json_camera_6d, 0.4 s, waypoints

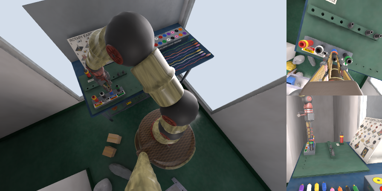R -270 -58 836, -1 40 92, 61 -72 32, 15. Camera 1736, 0 -42 -91
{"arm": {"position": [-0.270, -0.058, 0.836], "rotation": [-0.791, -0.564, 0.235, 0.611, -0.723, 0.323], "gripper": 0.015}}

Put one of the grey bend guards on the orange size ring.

{"arm": {"position": [-0.269, -0.058, 0.834], "rotation": [-0.792, -0.564, 0.236, 0.611, -0.723, 0.323], "gripper": 0.026}}
